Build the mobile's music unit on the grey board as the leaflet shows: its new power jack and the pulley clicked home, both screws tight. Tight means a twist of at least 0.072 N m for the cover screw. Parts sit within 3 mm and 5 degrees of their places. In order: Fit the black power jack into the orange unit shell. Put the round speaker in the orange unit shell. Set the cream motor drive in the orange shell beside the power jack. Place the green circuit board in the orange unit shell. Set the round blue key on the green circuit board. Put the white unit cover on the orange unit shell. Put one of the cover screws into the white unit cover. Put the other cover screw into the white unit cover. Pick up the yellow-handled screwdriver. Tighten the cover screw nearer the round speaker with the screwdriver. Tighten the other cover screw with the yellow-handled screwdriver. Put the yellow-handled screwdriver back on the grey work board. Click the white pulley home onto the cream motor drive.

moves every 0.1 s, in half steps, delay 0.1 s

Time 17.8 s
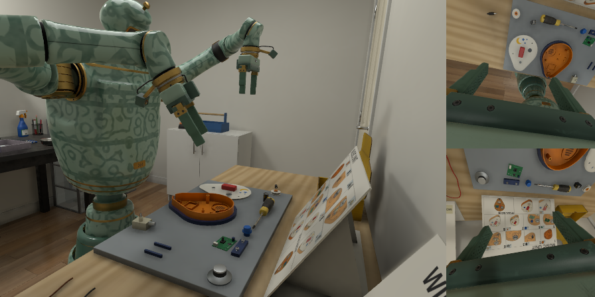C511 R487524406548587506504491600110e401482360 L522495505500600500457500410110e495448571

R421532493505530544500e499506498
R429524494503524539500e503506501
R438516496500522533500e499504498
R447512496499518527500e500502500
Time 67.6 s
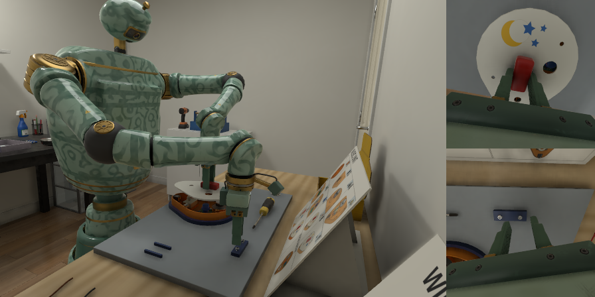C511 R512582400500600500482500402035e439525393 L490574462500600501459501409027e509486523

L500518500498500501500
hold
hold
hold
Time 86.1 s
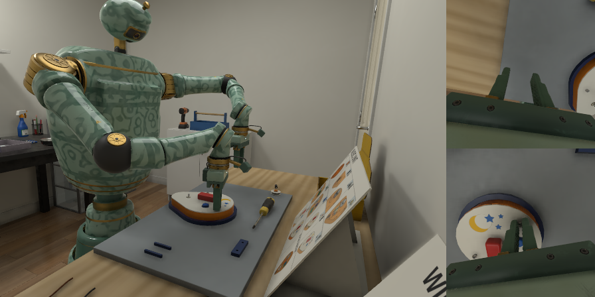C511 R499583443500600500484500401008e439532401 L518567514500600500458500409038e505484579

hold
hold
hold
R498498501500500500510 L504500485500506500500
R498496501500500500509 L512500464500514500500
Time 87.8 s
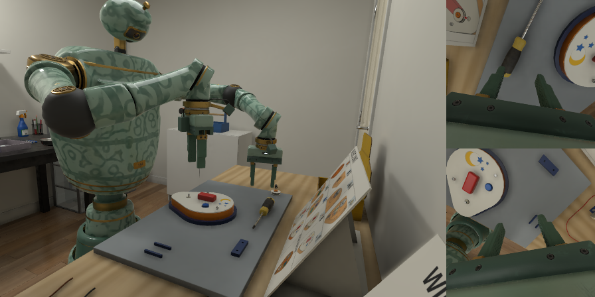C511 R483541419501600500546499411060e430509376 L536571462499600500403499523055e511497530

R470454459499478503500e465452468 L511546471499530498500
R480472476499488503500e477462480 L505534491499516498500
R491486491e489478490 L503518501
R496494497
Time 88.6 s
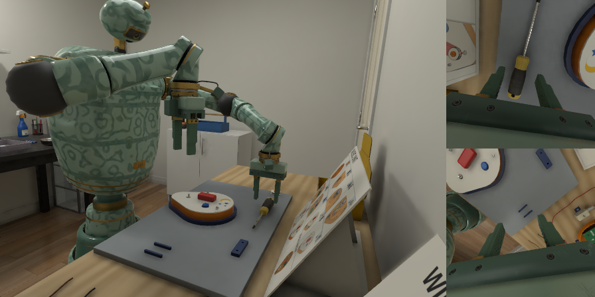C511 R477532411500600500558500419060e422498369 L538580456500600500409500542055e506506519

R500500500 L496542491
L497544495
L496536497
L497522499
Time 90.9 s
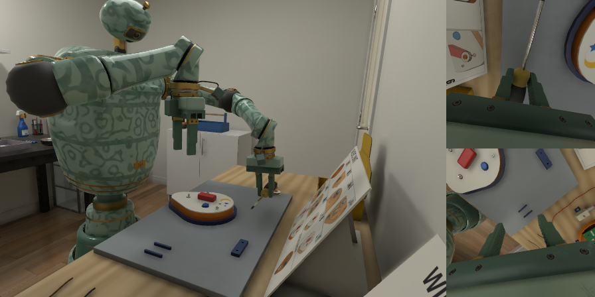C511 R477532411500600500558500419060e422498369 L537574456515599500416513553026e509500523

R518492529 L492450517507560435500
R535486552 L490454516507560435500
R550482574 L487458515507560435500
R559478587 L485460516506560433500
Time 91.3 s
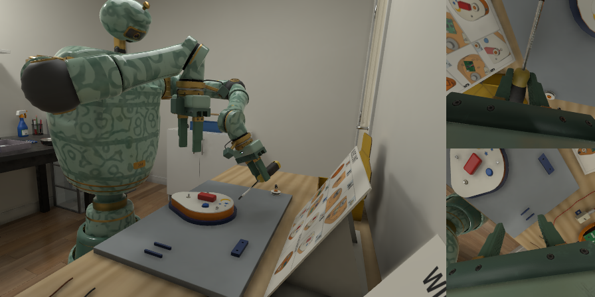C511 R480531415500600500558500419060e428497372 L536564460553585491453538580026e512491533

R560476591 L481460516506562433500
R561476593 L476462515504562434500
R561478593 L472464515504560434500e501534568
R561478593 L469462519506560433500e496550590
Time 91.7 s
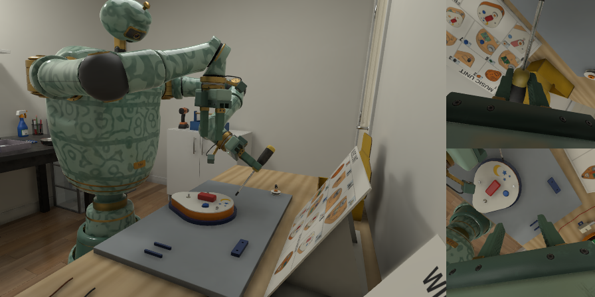C511 R492527434499600499558500419060e445491387 L532555463577553464513542590026e513491543

R561476593 L466460522506558433500e489544604
R563476592 L463462524505554440500e482528599
R562476590 L461466525504546447500e480516589
R556480582 L470474521503534463500e480510571
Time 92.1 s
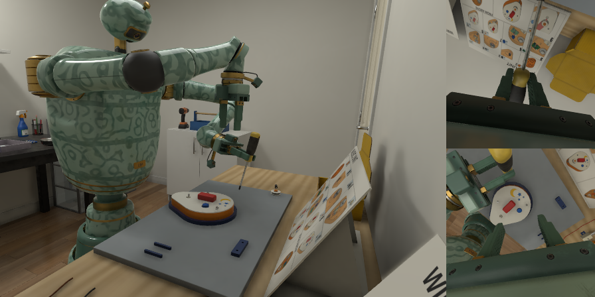C511 R506522453499600499558500419060e457486408 L525547467571519433565519574026e511499562

R546482571 L481484516502520477500e485506549
R532486549 L491492509e491504528
R520490528 L497498504501502497500e496502511
R510496513
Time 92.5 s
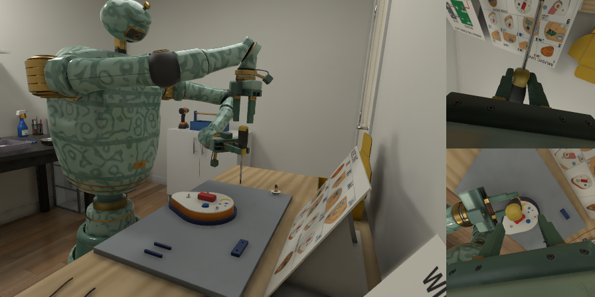C511 R517518471499600499558500419060e461482429 L519542471558505419581500558026e507501573

hold
hold
hold
R495512504
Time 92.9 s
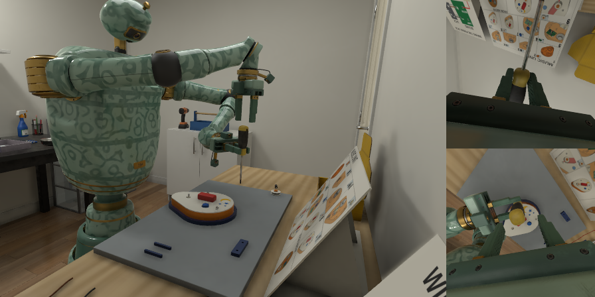C511 R519518472500600500558500419060e462482432 L520542471558506419581500558026e507501573

R495526509
R496544511499498498500
R497556508
R497560504
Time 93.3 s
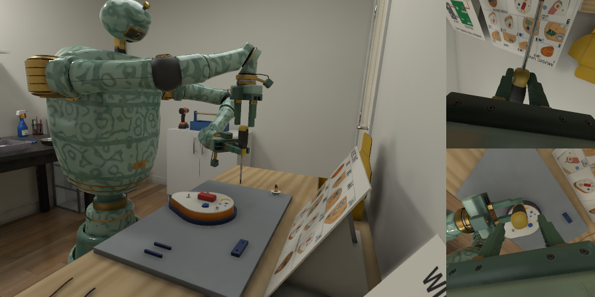C511 R518521474500600500558500419060e462486432 L520542471558506419581500558026e507501573

R500552500
R500536500
R498520501
R498508501
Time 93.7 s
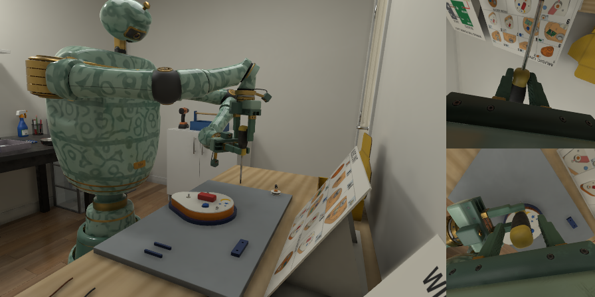C511 R518533474500600499559499419060e462494431 L520542471558506419581500558026e507501573

hold
hold
R500500500501500497460
R500500500501500497460
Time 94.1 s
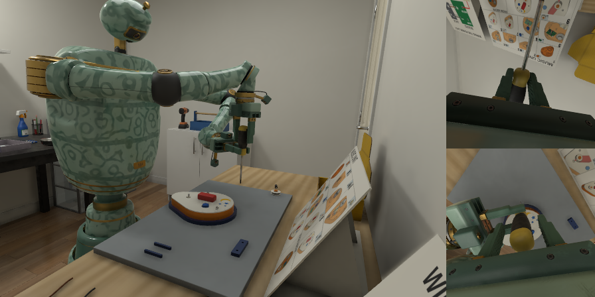C511 R518535474500600499559499419060e462494431 L520542471558506419581500558026e507501573

R497498499500500500460
R498498501500500500490
R498498501500500500490 L500498500
R498498501501500502490
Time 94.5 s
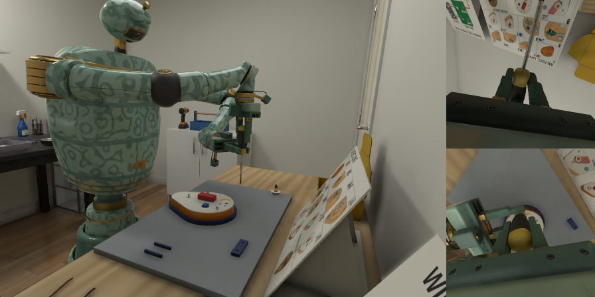C511 R518535474502600500559499419029e462495430 L520542471558506419581500558026e507501573

hold
hold
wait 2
L500498500499500498530
hold
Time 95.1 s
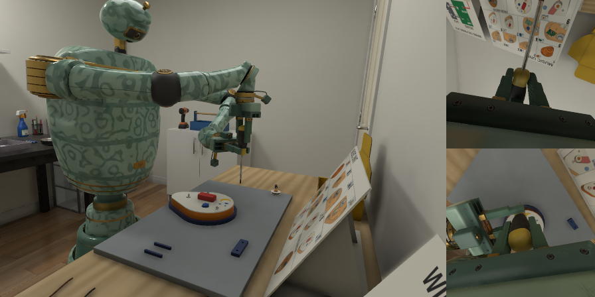C511 R518535474501600500559499419029e462495430 L520542471558506419581501558026e507500573

hold
hold
L494500505
L484498518e489510527
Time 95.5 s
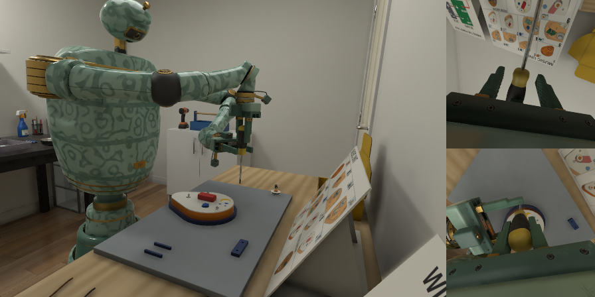C511 R518535474501600500559500419029e462495430 L520542471558505419581500558056e507501573

L470498540e473522555
L455500565e453530584
L447502576e445524590
L448506573e443516582
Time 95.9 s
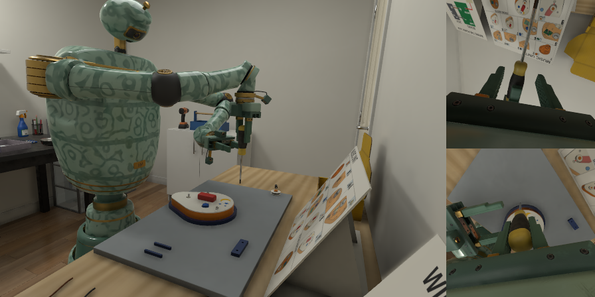C511 R518535474501600500559500419029e462495430 L514542479558505419581500558056e502505584

R491498500 L458508557e452510562
R479500499500498500500 L471506538
R459500497500492500500 L484502518
R434498496500486500500 L492500506
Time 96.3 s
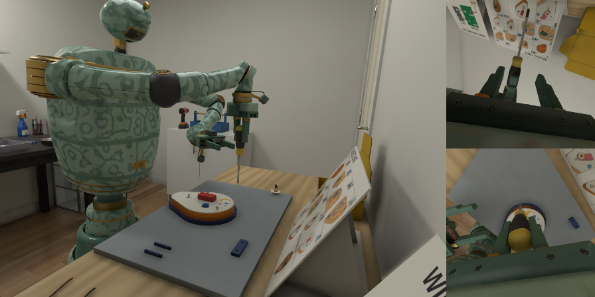C511 R515535474501600500560499420029e461495428 L505544492558505419581501558056e492507597

R416498495501480502500
R407500495499474503500 L498500501502500499500
R412508497500476504500
R428520498500480504500 L500500500
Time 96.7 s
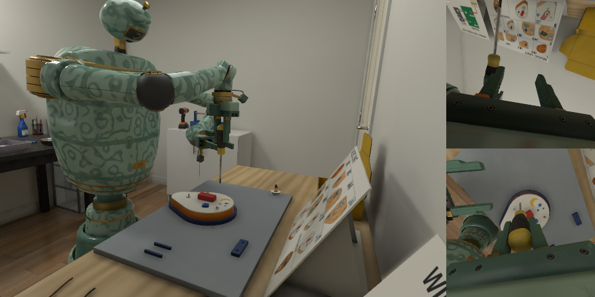C511 R498535473502600500572498430029e459497415 L504544492558505419581500558056e491507598

R453528498500486504500
R479526499501492502500
R494518501
R498508501
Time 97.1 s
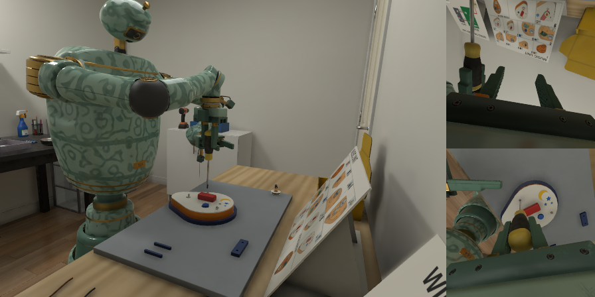C511 R490541473500600500577500437029e457501410 L504544492558505419581500558056e491507598

hold
hold
R501510502e499516507
R504520503
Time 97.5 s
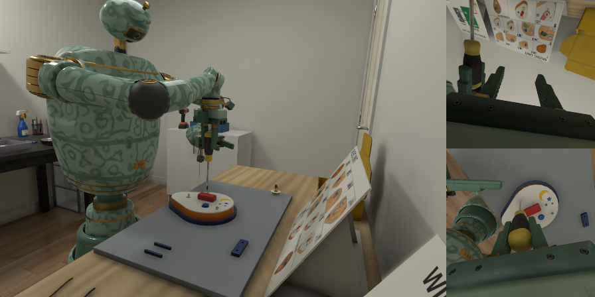C511 R490541473500600500577500437029e456502410 L504544492558505419581500558056e491507598

R502522504
R501516502
R500510500
hold
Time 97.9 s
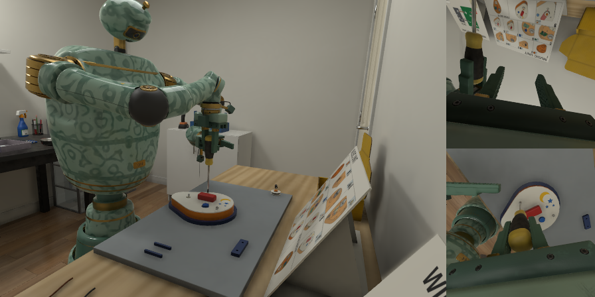C511 R490545473501600500577500437029e456506411 L504544492558505419581500558056e491507598

hold
R500510500500488500500
R498510501500480500500
R500506500500484500500
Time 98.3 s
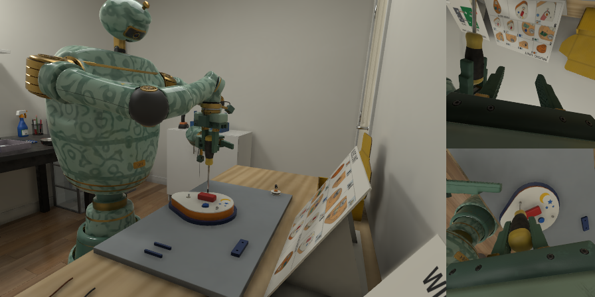C511 R490545473500600500581500441029e456506411 L504544492558505419581500558056e491507598

R499502498
R499498498
R500492500
R498488501500506500500
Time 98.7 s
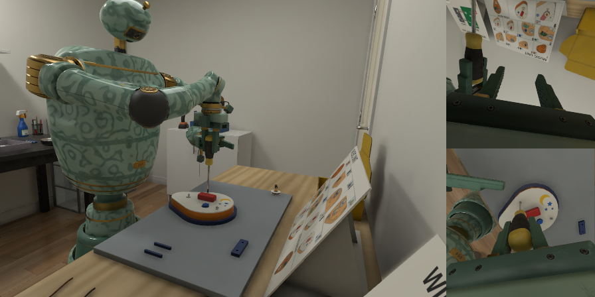C511 R490545473500600500583500445029e456507411 L504544492558505419581500558056e491507598

R498490501499514498500
R497494499499516498500
R497496499500512500500
R497496499500506500500
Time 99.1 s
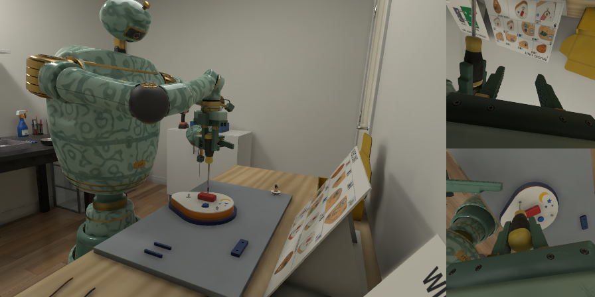C511 R490543473501600500578499438029e456504411 L504544492558505419581500558056e491507598

R500498500500502500500
R500498500
hold
hold
R500506500
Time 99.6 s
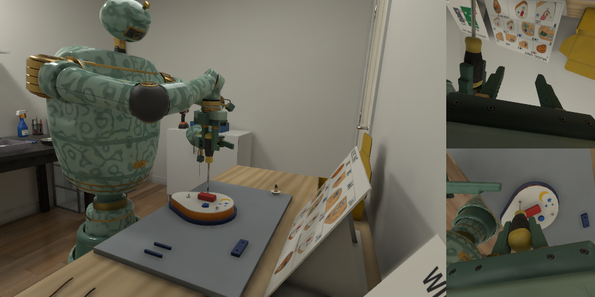C511 R490543473501600500577499436029e456504410 L504544492558505419581500558056e491507598

R501512502
R501514502
R500512500
hold
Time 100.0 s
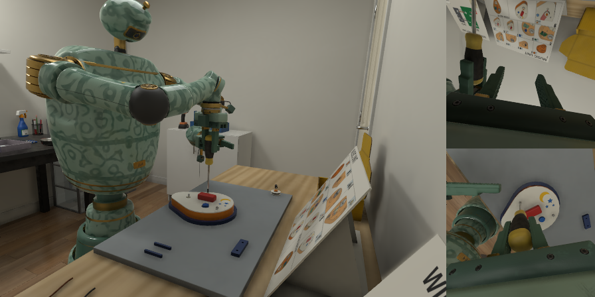C511 R490545473500600500577500436029e456505411 L504544492558505419581500558056e491507598

hold
R500508500
hold
R499508498500508500500
R498508496500548500500
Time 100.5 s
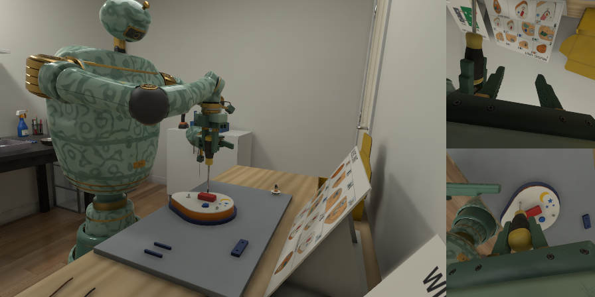C511 R490545473501600500577499436029e456505411 L504544492558505419581500558056e491507598

R498506496500592500500e501476488
R497506495500614500500
R496506495500620500500
R496506495500620500500
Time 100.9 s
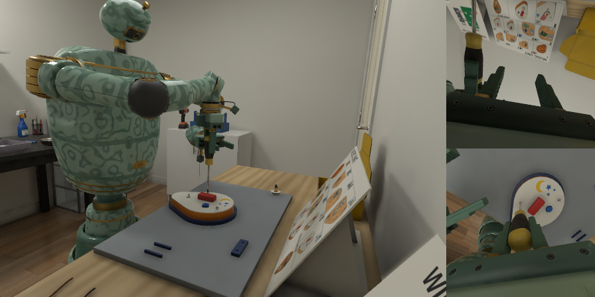C511 R490545473501600500532500405029e457500409 L504544492558505419581500558056e491507598

R496506497498620501500
R496506497498620501500
R495506498499620503500e501460502
R495506498499618503500
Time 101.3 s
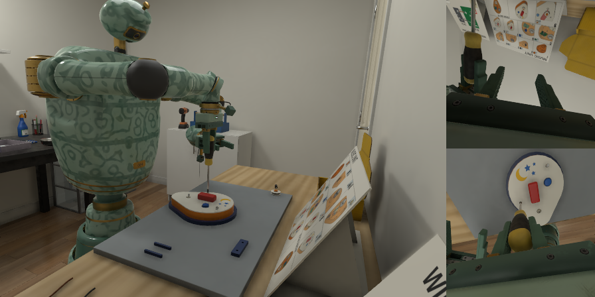C511 R490545472501600500447500415029e457490408 L504544492558505419581500558056e491507598

R493506499499618503500
R494506501499620503500
R494506501499620503500
R495506503499620503500
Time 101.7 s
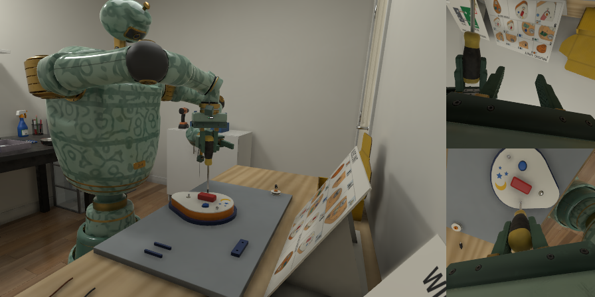C511 R489545472501600499401501485029e456480409 L504544492558505419581500558056e491507598

R495506503501620502500
R495506503501618502500
R495506503501618502500
R497506504501620502500
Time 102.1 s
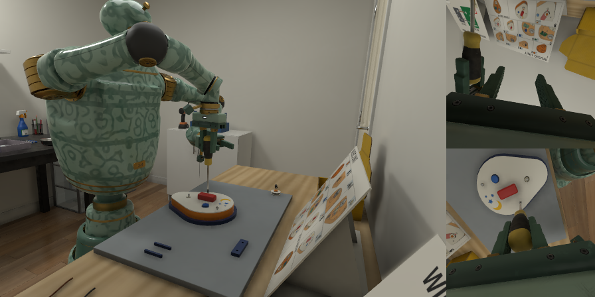C511 R489545473500600500425500566029e455470412 L504544492558505419581500558056e491507598

R497506504501620502500
R497506504501618502500
R499506503501618502500
R499506503501620502500
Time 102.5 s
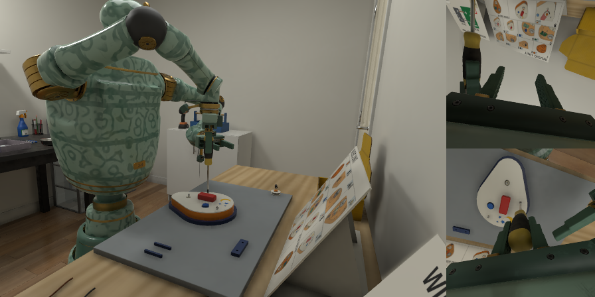C511 R489545473500600500491500600029e454461417 L504544492558505419581500558056e491507598

R501506502501612502500e495478522
R498506501500572500500
hold
hold
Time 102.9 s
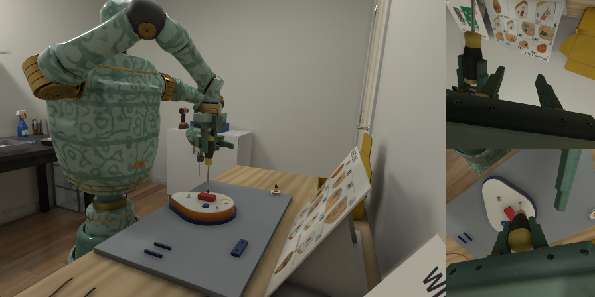C511 R489545474500600500569500573029e452455422 L504544492558505419581500558056e491507598

hold
R498498501
R498490501501494502500
R498490501501454502500
R497494499500410500500
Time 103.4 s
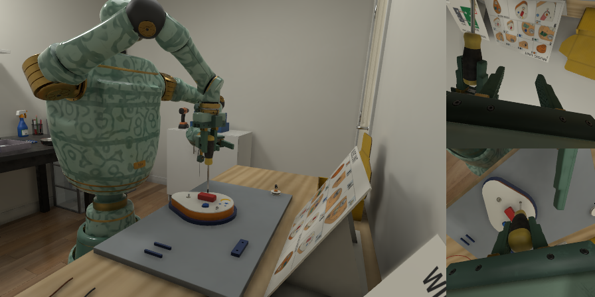C511 R489544474500600500569500573029e452455422 L504544492558505419581500558056e491507598

R496498497500388500500
R496500497500384500500
R497500499500384500500
R498500496500384500500
